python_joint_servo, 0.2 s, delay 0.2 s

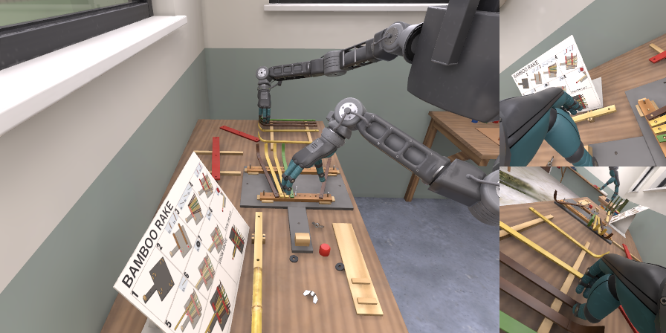R joints 15 62 -6 45 99 -90 -111, 388 -657 34, 0 0 -100, 35 94 0, 17, tips 15 30 124, 23 63 125, 6 63 125, -10 40 66. L joints 48 27 -60 107 23 -89 60, 548 60 161, 0 0 -100, -100 0 0, 96, tips 15 12 123, 21 -106 124, 4 -106 125, -13 -107 122. Torso joints 399. Base. Camera 904 669 650, -26 -80 -54, -95 31 0
right.servo_j([0.260, 1.077, -0.109, 0.777, 1.726, -1.569, -1.933])
right.gripper.move(0.017)
right.move_thumb(0.015, 0.030, 0.124)
right.move_index(0.023, 0.063, 0.125)
right.move_middle(0.006, 0.063, 0.125)
right.move_ring(-0.010, 0.040, 0.066)
left.servo_j([0.843, 0.476, -1.039, 1.871, 0.408, -1.553, 1.050])
left.gripper.move(0.096)
left.move_thumb(0.015, 0.012, 0.123)
left.move_index(0.021, -0.106, 0.124)
left.move_middle(0.004, -0.106, 0.125)
left.move_ring(-0.013, -0.107, 0.122)
torso.move(0.399)
base.move(0.000, 0.000, 0.000)

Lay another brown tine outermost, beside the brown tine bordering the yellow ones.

right.servo_j([0.264, 1.074, -0.114, 0.774, 1.720, -1.566, -1.933])
right.move_index(0.023, 0.062, 0.125)
right.move_ring(-0.010, 0.041, 0.065)
